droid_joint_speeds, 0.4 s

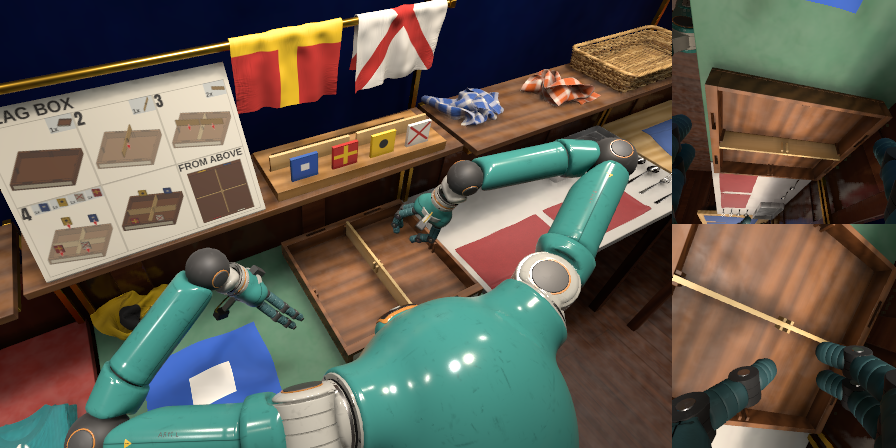R joints 114 94 -84 142 93 -65 46, 379 -196 1020, 32 21 -92, 81 44 38, 28, tips 0 -14 146, 12 31 147, -12 31 147. L joints 49 74 -8 135 102 -85 -101, 360 176 1024, 15 -49 -86, 98 21 5, 126, tips 0 75 145, 12 -74 147, -12 -74 147. Torso joints 451. Base. Camera -167 324 1795, 61 -34 -71, -48 -88 2

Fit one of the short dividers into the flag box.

[0.41, -0.02, 0.02, -0.04, 0.26, -0.35, 0.61, 0.78, 0.000, 0.000, 0.000, 0.000, 0.000, 0.000, 0.000, 0.000, 0.000, 0.00, 0.00, 0.00, 0.00, 0.00, 0.00, 0.00, 0.00, 0.000, 0.000, 0.000, 0.000, 0.000, 0.000, 0.000, 0.000, 0.000, 0.000, 0.000, 0.000, 0.000]
